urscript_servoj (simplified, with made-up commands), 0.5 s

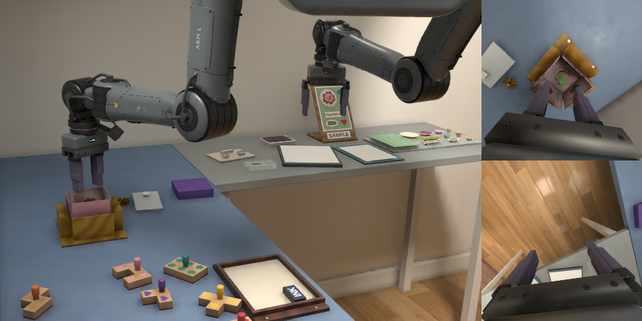R joints 23 -7 -21 81 8 -106 15, 531 -64 236, 0 0 -100, 0 100 0, 94. L joints -1 -1 45 95 13 -93 -8, 295 534 114, 0 0 -100, -77 64 0, 46. Torso joints 712. Base. Camera -984 275 561, 95 -7 -29, -7 -100 2
right: servoj([0.4062, -0.1261, -0.3737, 1.4190, 0.1364, -1.8440, 0.2606])
right: rq_move(0)
left: servoj([-0.0254, -0.0113, 0.7916, 1.6511, 0.2206, -1.6218, -0.1406])
left: rq_move(131)
set_torso([0.712])
set_base([0.000, 0.000, 0.0000])

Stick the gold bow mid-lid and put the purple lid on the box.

left: servoj([0.0368, 0.0452, 0.6309, 1.5505, 0.3910, -1.6058, 0.1444])
left: rq_move(100)
